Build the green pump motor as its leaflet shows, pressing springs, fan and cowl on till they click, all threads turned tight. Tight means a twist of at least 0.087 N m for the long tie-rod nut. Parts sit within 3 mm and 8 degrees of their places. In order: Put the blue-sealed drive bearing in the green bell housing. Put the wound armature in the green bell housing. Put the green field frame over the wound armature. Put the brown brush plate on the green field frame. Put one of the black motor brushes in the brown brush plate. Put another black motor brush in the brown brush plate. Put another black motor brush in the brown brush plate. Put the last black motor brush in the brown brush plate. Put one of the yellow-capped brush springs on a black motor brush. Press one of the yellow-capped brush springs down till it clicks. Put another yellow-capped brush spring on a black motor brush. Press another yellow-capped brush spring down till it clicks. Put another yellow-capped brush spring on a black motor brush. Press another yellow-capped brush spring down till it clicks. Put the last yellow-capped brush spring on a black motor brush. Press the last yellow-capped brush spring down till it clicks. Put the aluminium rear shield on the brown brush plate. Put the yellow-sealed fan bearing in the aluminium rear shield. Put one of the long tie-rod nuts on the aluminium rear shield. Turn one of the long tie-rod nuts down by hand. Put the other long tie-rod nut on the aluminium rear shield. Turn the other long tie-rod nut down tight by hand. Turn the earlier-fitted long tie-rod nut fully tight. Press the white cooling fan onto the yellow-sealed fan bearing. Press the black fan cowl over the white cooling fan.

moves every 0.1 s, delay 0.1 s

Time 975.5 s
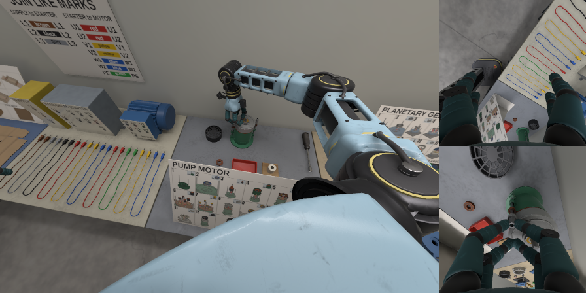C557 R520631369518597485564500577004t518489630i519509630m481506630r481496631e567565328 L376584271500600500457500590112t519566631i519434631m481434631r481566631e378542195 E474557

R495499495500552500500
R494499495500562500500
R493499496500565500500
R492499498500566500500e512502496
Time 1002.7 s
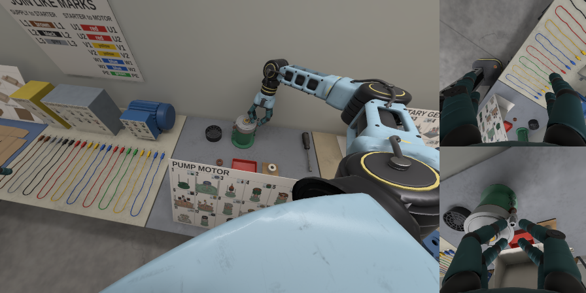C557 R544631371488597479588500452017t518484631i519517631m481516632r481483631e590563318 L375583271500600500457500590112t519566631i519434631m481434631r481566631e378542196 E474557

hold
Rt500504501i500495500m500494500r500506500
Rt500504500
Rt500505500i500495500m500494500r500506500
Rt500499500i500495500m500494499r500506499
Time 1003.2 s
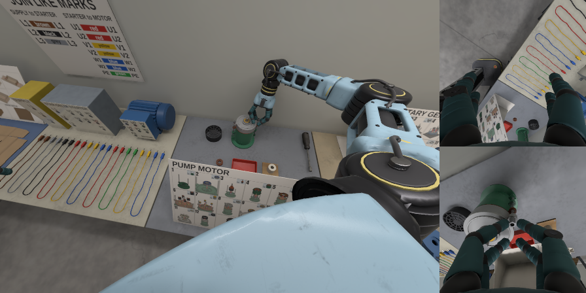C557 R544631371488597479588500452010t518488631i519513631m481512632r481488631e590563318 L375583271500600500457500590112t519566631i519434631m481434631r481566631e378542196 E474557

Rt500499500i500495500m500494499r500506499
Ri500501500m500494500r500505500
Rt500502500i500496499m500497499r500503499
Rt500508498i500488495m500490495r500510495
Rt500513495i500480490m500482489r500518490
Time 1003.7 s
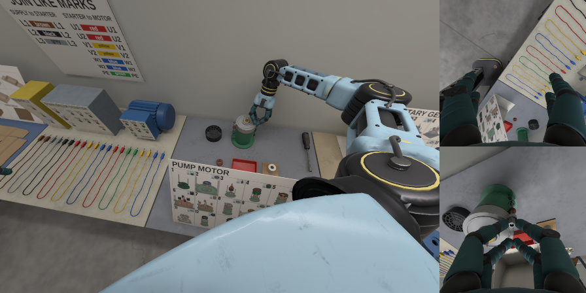C557 R544631370488597479588500452008t518488631i519511631m481506632r481493631e590563318 L375583271500600500457500590112t519566631i519434631m481434631r481566631e378542195 E474557

Rt500514493i500478488m500480488r500520488
R501500499499502500500t500514493i500477488m500480488r500520488
R500500499500503500500t500512495i500481491m500483491r500517491
R500500499500504500500t500510496i500483492m500485492r500515492
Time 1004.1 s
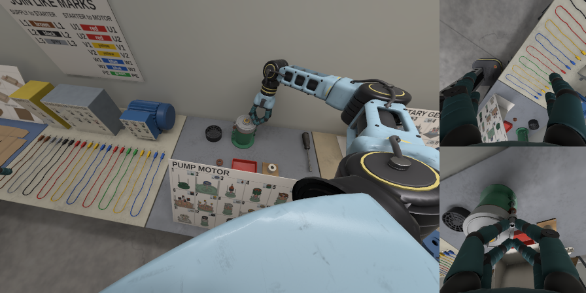C557 R544631370488597479587500451004t518489630i519510631m481505630r481494630e590563318 L376583271500600500457500590112t519566631i519434631m481434631r481566631e378542195 E474557

Rt500509497i500485494m500487494r500513494
Rt500506498i500489496m500492496r500508496
Rt500508497i500487495m500489495r500511495
Rt500510496i500485493m500487493r500513494
Rt500511495i500483491m500485491r500515492
R500500499500503500500t500515493i500476487m500479487r500521488
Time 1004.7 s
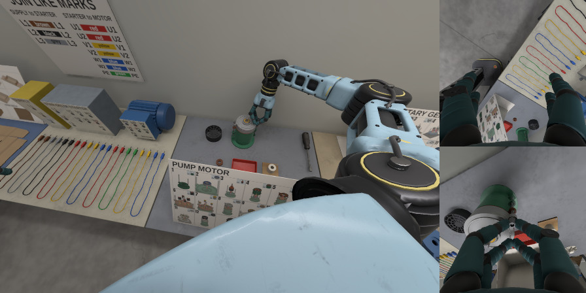C557 R544631370488597479586500449005t518489631i519510631m481505630r481494630e590563318 L375583271500600500457500590112t519566631i519434631m481434631r481566631e378542195 E474557

R499500500500517500500t500525485i500464474m500466474r500534474
R497501501500532500500t500529481i500459466m500461466r500539466e507497495
R497501502500544500500t500524486i500464474m500467474r500533474
R497500503500549500500t500518491i500471482m500474482r500526482
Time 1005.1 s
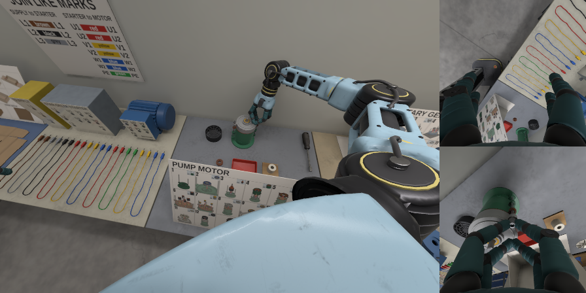C557 R543632371484597483572500431003t518490630i519509631m481504630r481495630e591563317 L375583271500600500457500590112t519566631i519434631m481434631r481566631e378542195 E474557

R498501504500551500500t501520490i500469480m500472481r500528481
R498501504500551500500t501523487i500465475m500468476r500532476
R499501505500551501500t501526484i500462471m500464471r500536471
R500501505500551501500t500529481i500459465m500461465r500539466
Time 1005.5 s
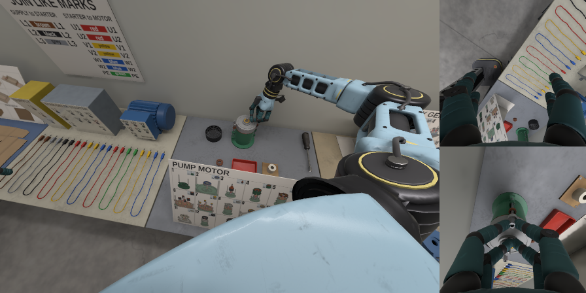C557 R542632373477597495521500402003t518489630i519509631m481504630r481495630e595562314 L376584271500600500457500590112t519566631i519434631m481434631r481566631e378542195 E474557

R501501505500551500500t500532478i500456461m500459460r500541461
R502501505500551500500
R503500504500550500500
R504500504501550500500t501531479
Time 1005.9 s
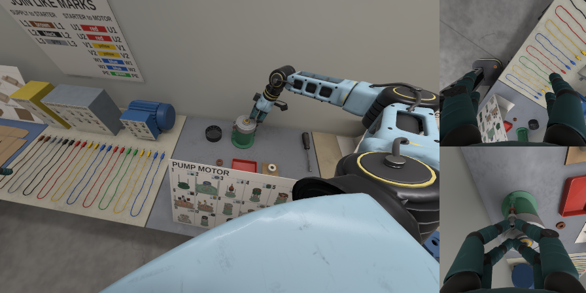C557 R542632376478597509462500407003t518490630i519509630m481504630r481495630e598561311 L375584271500600500457500590112t519566631i519434631m481434631r481566631e378542195 E474557

R505500503501551500500
R505500503501548500500
R504500501500535500500e499497502
hold
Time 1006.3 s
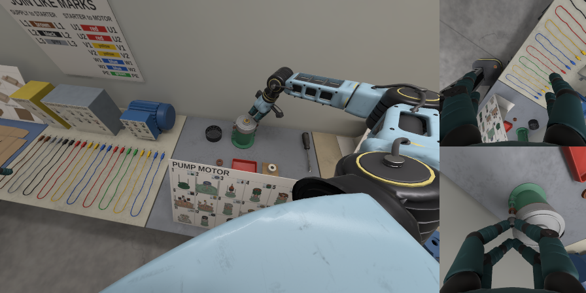C557 R543632378487597520418500443003t517490630i519509630m481504630r481495630e600560310 L375584271500600500457500590112t519566631i519434631m481434631r481566631e378542195 E474557

hold
R501501499
hold
hold
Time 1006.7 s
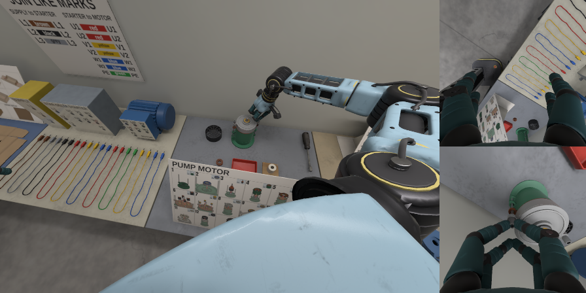C557 R544631378489597520413500451003t517490630i519508630m481504630r481495630e599559310 L375583271500600500457500590112t519566631i519434631m481434631r481566631e378542195 E474557

R501501499501500500500t501517491i499474484m500475484r500525484
Rt500501500i500501500m500499500r500499500
Rt500498500i500502500m500502500r500498500
R501501499t500496500i500504501m500504500r500496500
Rt500496499i500504500m500504499r500497499
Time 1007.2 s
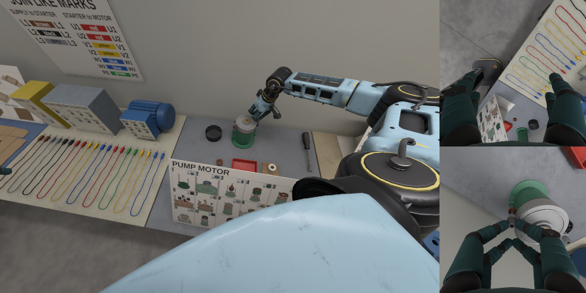C557 R544631378489597521413500451007t517487631i519510630m481506631r481492631e599559311 L375583271500600500457500590112t519566631i519434631m481434631r481566631e378542196 E474557

hold
Rt500501500i500505501
Ri500505501m500501500r500499500
R499499498500489500500
R497497496500469500500i500506502
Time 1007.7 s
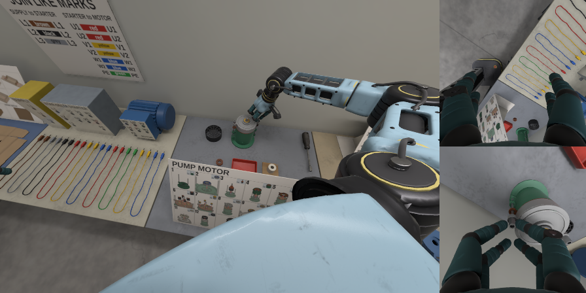C557 R544631378489597521413500452010t517485630i519512629m481510630r481490630e599559310 L375583271500600500457500590112t519566631i519434631m481434631r481566631e378542196 E474557

R496496494500451500500
R496495493500441500500i500506502
R497496493500438500500i500502501
R498497492500437500500i500498500
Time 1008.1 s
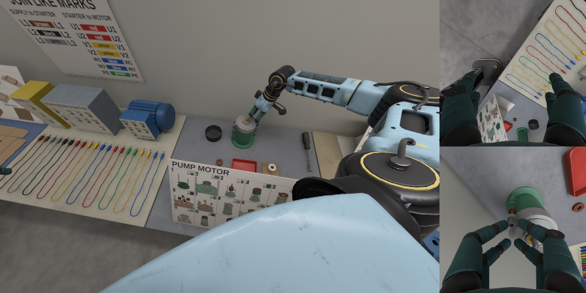C557 R542631376481597513443500418015t517486630i519516631m481510630r481489630e599559310 L375583271500600500457500590112t519566631i519434631m481434631r481566631e378542195 E474557

R499498492500437500500i500497499
R501499491500437500500
R501499492500437501500
R503500492500437501500t501499500i500501500m500505501r500496501
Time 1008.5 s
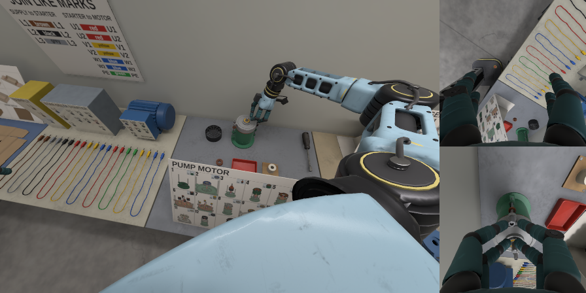C557 R542630373477597496514500401013t517486630i519515631m481510630r481489630e596560313 L375583271500600500457500590112t519566631i519434631m481434631r481566631e378542195 E474557

R504502493500437500500m500506501r500495501
R506504493500437500500t501498501r500495501
R505503495500448500500m500504501
R504502496500468500500i500501501
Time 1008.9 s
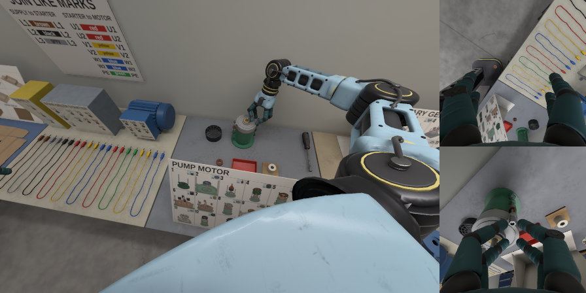C557 R543631371485597481578500437015t518485630i519515630m481514631r481485631e591563317 L375583271500600500457500590112t519566631i519434631m481434631r481566631e378542195 E474557

hold
Rt500498501
hold
hold
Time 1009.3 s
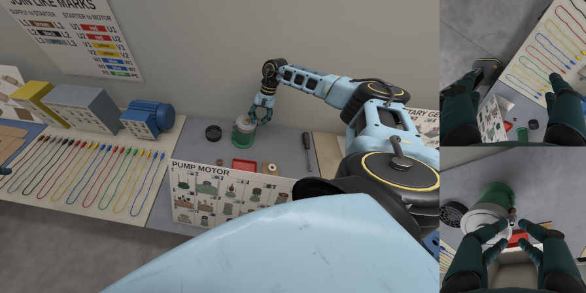C557 R544631370491597478592500461015t518485631i519516631m481516631r481484631e589563318 L375583271500600500457500590112t519566631i519434631m481434631r481566631e378542195 E474557

Rt500504501i500494500m500495500r500504501
hold
Rt500505500i500494500m500494500r500505500
R500501499t500499500i500494500m500494500r500506500
Ri500499500m500494500r500506500
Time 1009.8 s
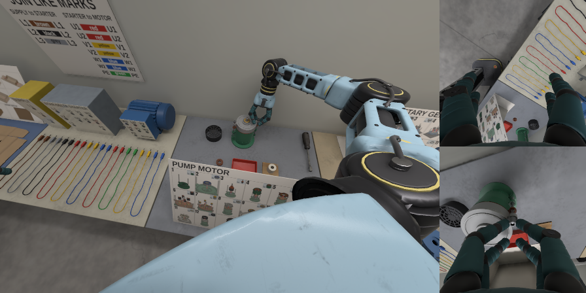C557 R544631370491597478592500461008t518488631i519512632m481512631r481488632e589563318 L375583271500600500457500590112t519566631i519434631m481434631r481566631e378542195 E474557

Ri500499499m500494500r500506500
R500501499500500500500t500503499i500493497m500496498r500504498
Rt500509497i500485493m500489494r500511494
Rt500514494i500477489m500482489r500518489
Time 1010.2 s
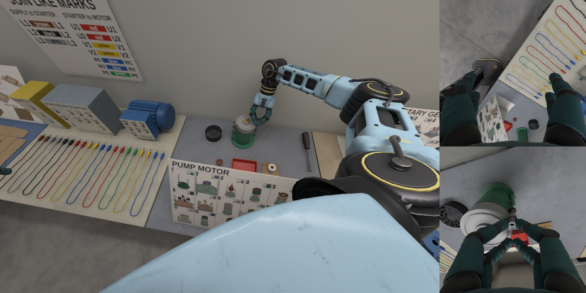C557 R544631370491597478592500461007t518488631i519511632m481507631r481493632e589563318 L375583271500600500457500590112t519566631i519434631m481434631r481566631e378542196 E474557

Rt500515493i500476487m500480488r500520488
R500500499500501500500m500481489
R500500499500502500500
R500500499500503500500
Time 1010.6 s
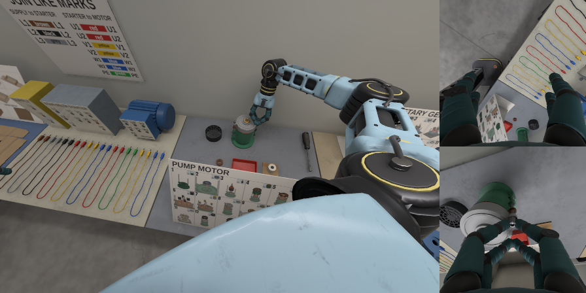C557 R544631370491597478592500461004t518490630i519510631m481505630r481495630e589563318 L375583271500600500457500590112t519566631i519434631m481434631r481566631e378542195 E474557

hold
R500500499
hold
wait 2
R500500499500501500500t500522488i500465477m500471479r500530479
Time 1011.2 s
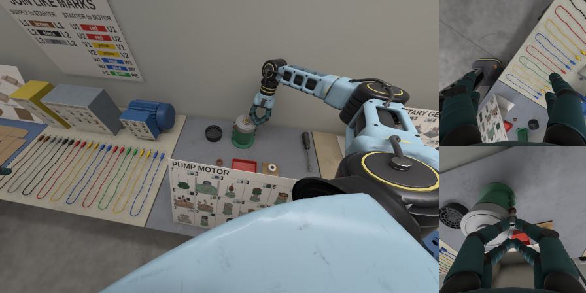C557 R544631370491597478591500459004t518490630i519510631m481505630r481495630e589563318 L375583271500600500457500590112t519566631i519434631m481434631r481566631e378542195 E474557

R500501499500503500500t500530479i500455461m500460463r500540463
R499501500500507500500t500531478i500454459m500460461r500540461
R499501500500512500500m500460462
R499501500500514500500r500540462
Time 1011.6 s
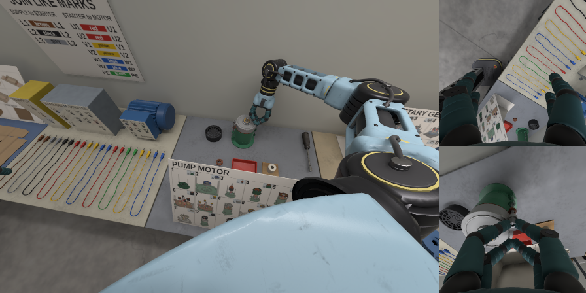C557 R544631370490597478589499455003t518491629i519510631m481504629r481495630e589563318 L375583271500600500457500590112t519566631i519434631m481434631r481566631e378542195 E474557

R499501500500515501500t501530480e503497498
R499501500500514501500
R499501500500514501500
R499501500500514500500
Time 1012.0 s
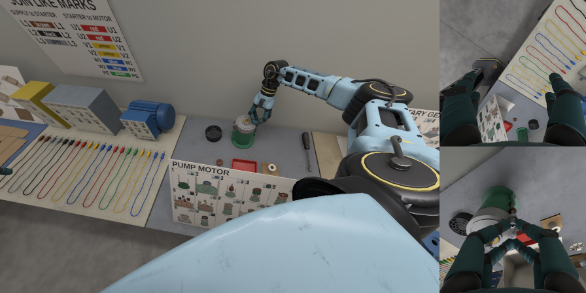C557 R543632371486597480580500440003t518491629i519509631m481504629r481495630e590563318 L375584271500600500457500590112t519566631i519434631m481434631r481566631e378542196 E474557

R499501500500513500500
R499501500500512500500
R499501500500512500500
R499501500500512501500
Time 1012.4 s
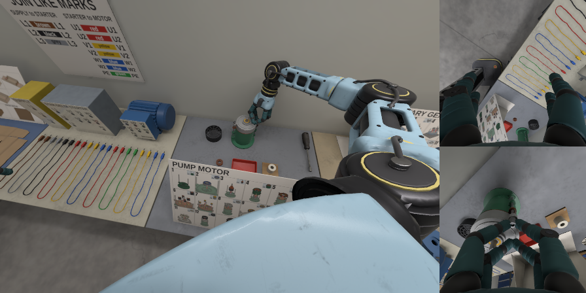C557 R543632371484597483571499429003t518491629i519509631m481504629r481495630e591563317 L375584271500600500457500590112t519566631i519434631m481434631r481566631e378542196 E474557

R500501500500511501500
R500501500500508501500
hold
R500501499500502500500
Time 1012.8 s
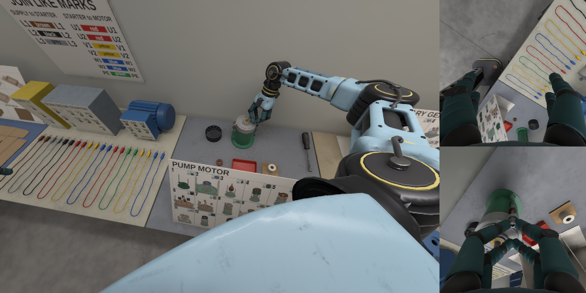C557 R542632372481597485562500422003t518491629i519510631m481504629r481495630e592563316 L375584271500600500457500590112t519566631i519434631m481434631r481566631e378542196 E474557

hold
hold
hold
R500501499500504500500
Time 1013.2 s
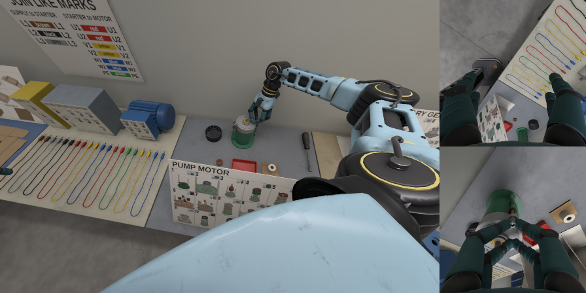C557 R542632372481597485561499421003t518491629i519509631m481504629r481495630e592563316 L375584271500600500457500590112t519566631i519434631m481434631r481566631e378542196 E474557

R500501500500508500500
R500501500500511500500
R500501500500512501500
R500501500500512501500
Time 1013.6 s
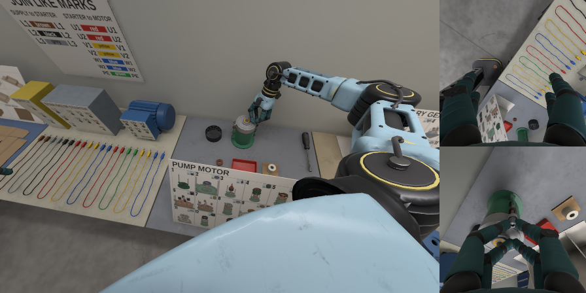C557 R542632372480597486555499416003t518491630i519509631m481504629r481495630e593562316 L375584271500600500457500590112t519566631i519434631m481434631r481566631e378542196 E474557

R500501500500512500500
R500501500500512500500
R500501500500512500500
R500501500501512500500
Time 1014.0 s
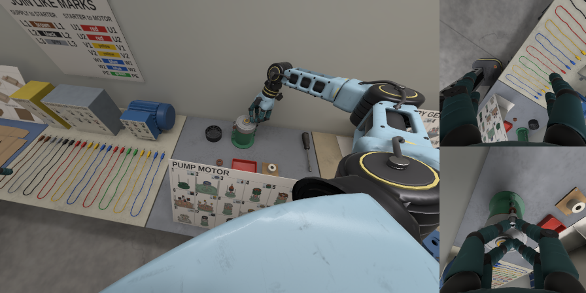C557 R542632372479597489543499409003t518491630i519509631m481504629r481495630e594562315 L375584271500600500457500590112t519566631i519434631m481434631r481566631e378542195 E474557

R500501500501512500500
R500501500500512500500
R500501500500513501500
R501501501500513501500i499454458
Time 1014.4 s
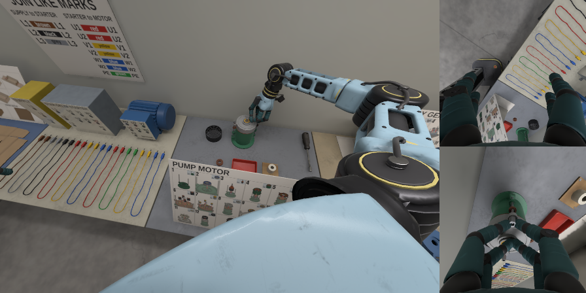C557 R541632373477597492530500405001t518491629i519508631m481504630r481496629e595562314 L376584271500600500457500590112t519566631i519434631m481434631r481566631e378542196 E474557

R506501502500512499500i500459461
R506501503500508500500t501521485m500459461
R506502503t501494506i500503502m500499502r500500502
Ri500503501
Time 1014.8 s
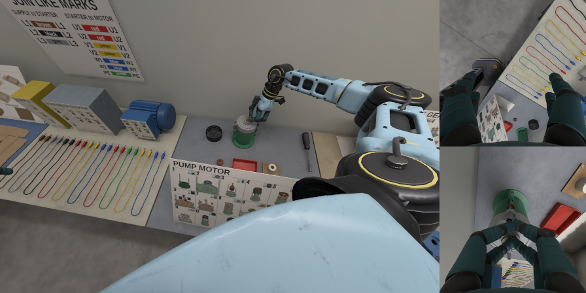C557 R541632373476597495518499402000t518499625i519504630m481505630r481496629e596562314 L376584271500600500457500590112t519566631i519434631m481434631r481566631e378542196 E474557

Rt501495505m500499501
Rt501496502i500492497m500494497r500505498
Rt501509495i500470484m500473484r500525485
R504504501500500500500t501520486i500456466m500459466r500539467
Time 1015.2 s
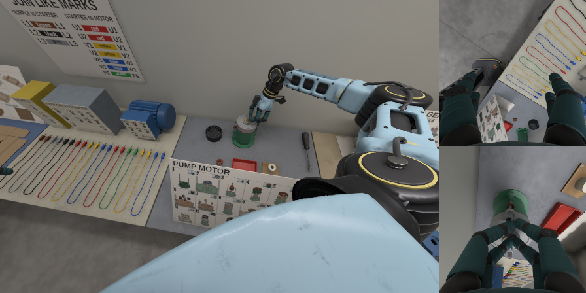C557 R541631374476597496517500402000t517499628i519509632m481506632r481494631e596562314 L376584271500600500457500590112t519566631i519434631m481434631r481566631e378542197 E474557

R504500501t501516489i500461470m500464471r500535472
R504494500t501504497i500478485m500481486r500519487
R504491500t501488503i500501497m500504498r500496498
Rt501483504i500510499m500513500r500487500
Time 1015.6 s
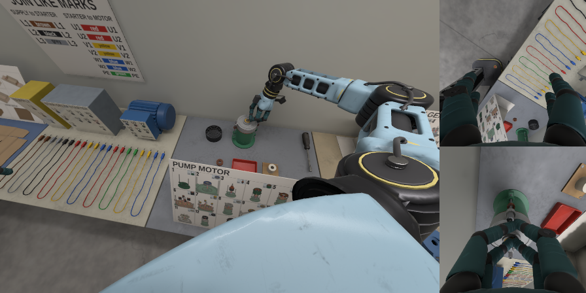C557 R541630373476597496517500402000t517498627i519507632m481505631r481495630e596561313 L376584271500600500457500590112t519566631i519434631m481434631r481566631e378542196 E474557

Rt501483504i500515502r500487501
Rt501489502i500511502
Rt501497501i500505501r500496501
Ri500501500m500501500
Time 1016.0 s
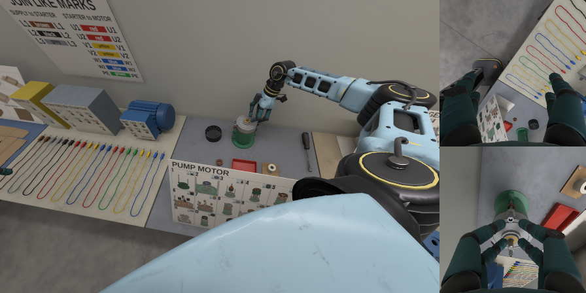C557 R541629373476597496517500402020t518481631i519517631m481517631r481483631e596561313 L375583271500600500457500590112t519566631i519434631m481434631r481566631e377542195 E474557

Rt500502500
Rr500501500
Ri500499500
Rt500501500m500499500
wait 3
R500500499500497500500
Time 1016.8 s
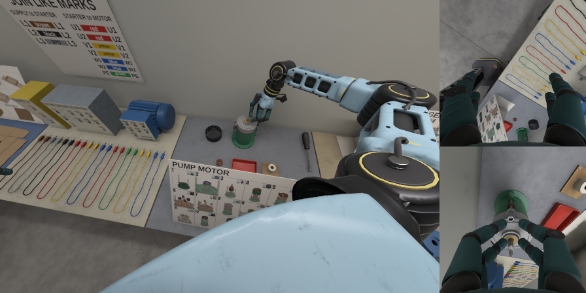C557 R541629373476597496517500402018t519483631i519517631m481517631r481483631e596561313 L375584271500600500457500590112t519566631i519434631m481434631r481566631e378542195 E474557

R503502498500482500500
R505504498500464500500
R506506497500450500500
R506506496500448500500
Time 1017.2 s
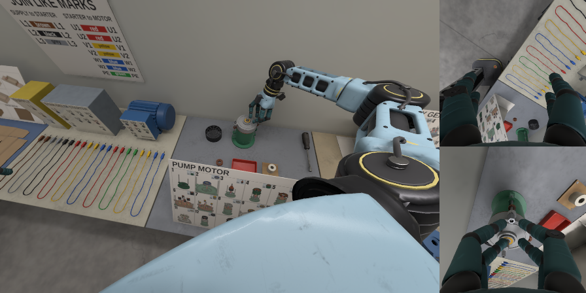C557 R542630373478597490541500409018t519483631i519517631m481517631r481483631e595562314 L375583271500600500457500590112t519566631i519434631m481434631r481566631e378542195 E474557

R504504496500462500500
hold
R501501497500493500500
hold
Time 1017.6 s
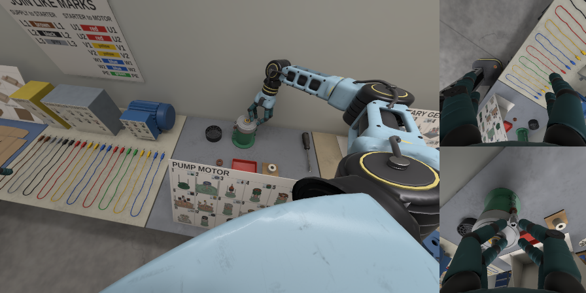C557 R544631372484597482574500433017t519484631i519517631m481517631r481483631e591563317 L375584271500600500457500590112t519566631i519434631m481434631r481566631e378542195 E474557

R500501498
hold
R499501499500503500500
R499502499500509500500t499499501
R500502499500511500500
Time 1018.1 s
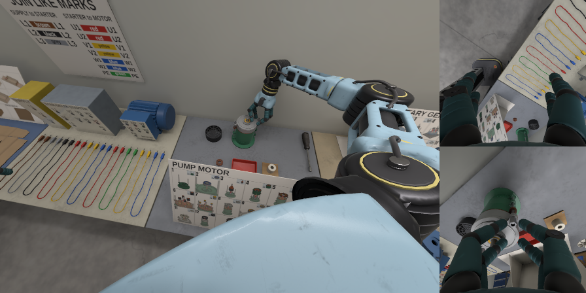C557 R544631372484597482575500434017t519484630i519517631m481517631r481483631e591563317 L375584271500600500457500590112t519566631i519434631m481434631r481566631e378542195 E474557

hold
hold
R500502499
Rt501498501
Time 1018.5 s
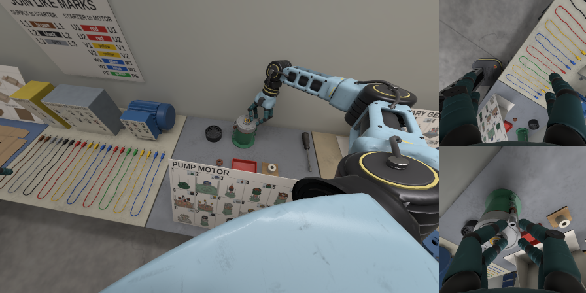C557 R543631372482597484569500427017t518484631i519517631m481517631r481483631e592563317 L375584271500600500457500590112t519566631i519434631m481434631r481566631e378542196 E474557

hold
Rt501504501i500495500m500495500r500505500
hold
Rt500505500i500495500r500505500
Rt500506500i500495500m500495500r500505500
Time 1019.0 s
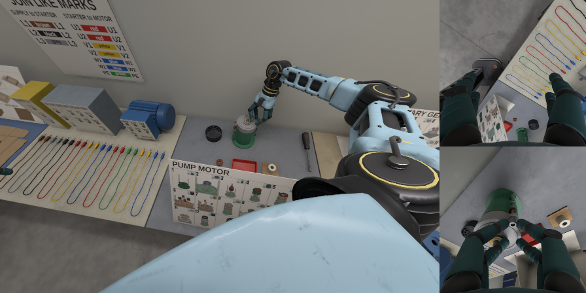C557 R543632372482597484568500427009t519488632i519513631m481513631r481487631e592563317 L375584271500600500457500590112t519566631i519434631m481434631r481566631e378542196 E474557

Rt500501500i500499500m500495500r500505500
Rr500505500
Rm500495500r500505500
Rt500503499i500496499m500499500r500501500
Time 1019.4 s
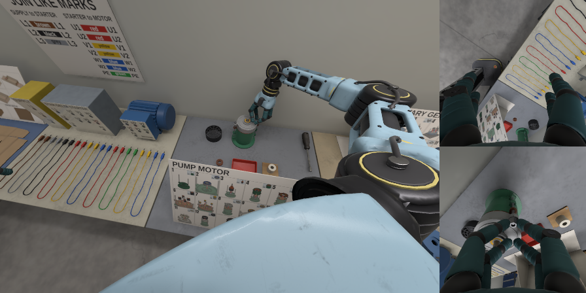C557 R543632372483597484568500427008t518489632i519513632m481508631r481492631e592563317 L375584271500600500457500590112t519566631i519434631m481434631r481566631e378542195 E474557

Rt500508497i500488495m500492496r500508496
Rt500513494i500480491m500484491r500516491
Rt500516492i500476487m500480488r500520488
R501500499500502500500
R501500499500504500500i500477488
hold
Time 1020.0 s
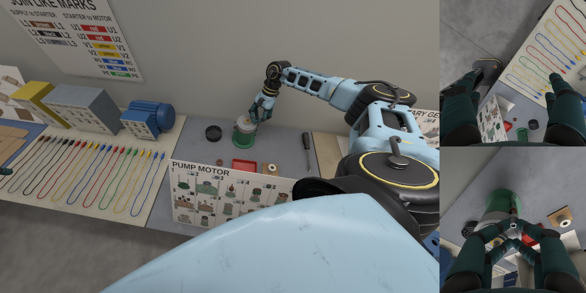C557 R543632372482597484567500426004t519491631i519511631m481505630r481495630e592563316 L375584271500600500457500590112t519566631i519434631m481434631r481566631e378542195 E474557

hold
hold
R501500499500502500500t500518491i500472484m500477485r500523485
R500500499500503500500t500527482i500460469m500465471r500535471
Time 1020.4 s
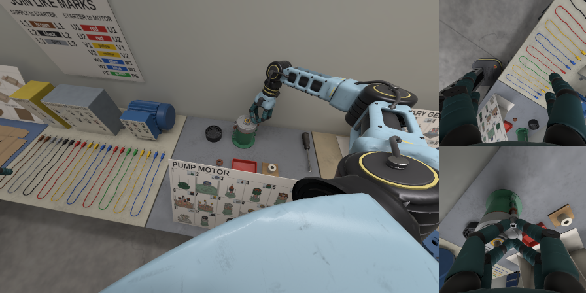C557 R543632372482597484566500424004t519491631i519511631m481505630r481495630e592563316 L375584271500600500457500590112t519566631i519434631m481434631r481566631e378542195 E474557

R500500500500506500500t500532478i500455461m500460463r500540463
R500500500500509500500i500455460m500460462r500540462
R500500500500511500500t500531478
R500500500501511500500
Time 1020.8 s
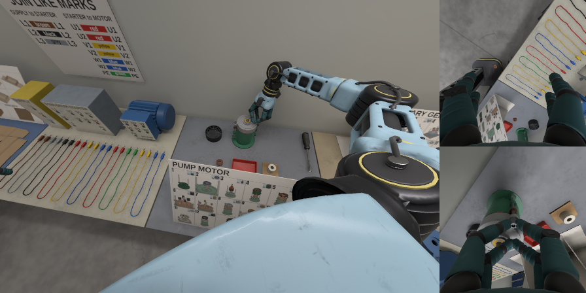C557 R543632372481597485560499420003t518492630i519511631m481504629r481495629e592563316 L375584271500600500457500590112t519566631i519434631m481434631r481566631e378542195 E474557

R500500500501511501500
R500500500500511501500
hold
R500500500500504500500
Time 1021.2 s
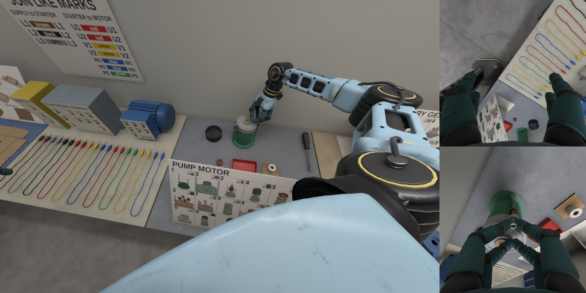C557 R543632373479597488549500413003t518492630i519510631m481504629r481495629e593563315 L375584271500600500457500590112t519566631i519434631m481434631r481566631e378542195 E474557

hold
hold
hold
R500500500500504500500
R500500500500508500500
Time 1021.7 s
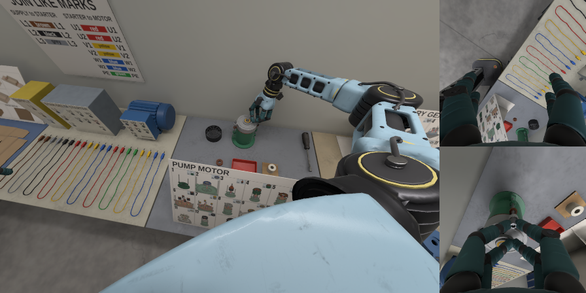C557 R543632373479597489547500412003t518492630i519511631m481504629r481495629e593563315 L375584271500600500457500590112t519566631i519434631m481434631r481566631e378542196 E474557

R500500500500510500500
R500500500500511501500
R500500501501511501500e503495499
R500500501501511500500
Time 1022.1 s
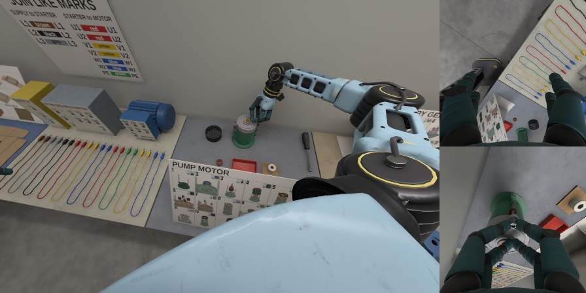C557 R543632373478597490538499408003t517492630i519510631m481504629r481496629e594563315 L375584271500600500457500590112t519566631i519434631m481434631r481566631e378542195 E474557

R500500501500511500500
R500500501500511500500
R500500501500512500500
R500500501500512500500
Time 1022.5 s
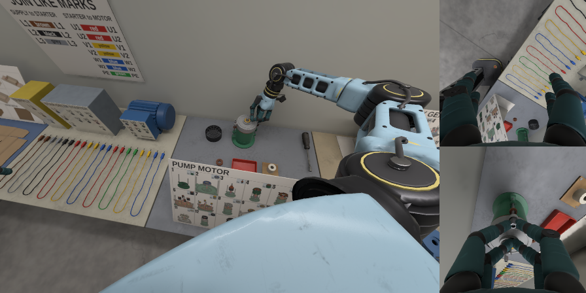C557 R542632374477597493526500403003t517492630i519511631m481505629r481496629e595561314 L375583271500600500457500590112t519566631i519434631m481434631r481566631e378542196 E474557

R500500501500511500500
R500500501500510500500
R500500500501508500500
hold
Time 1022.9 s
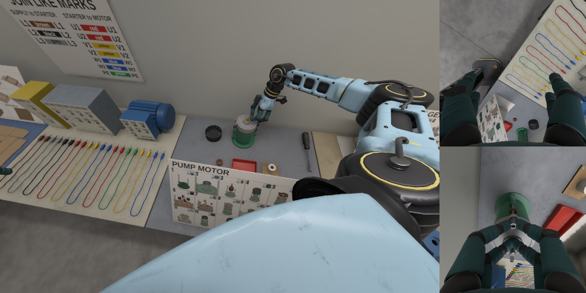C557 R542632374476597496514499401003t517492630i519511631m481504629r481496629e596561314 L375583271500600500457500590112t519566631i519434631m481434631r481566631e378542196 E474557

Ri499455459
hold
hold
hold
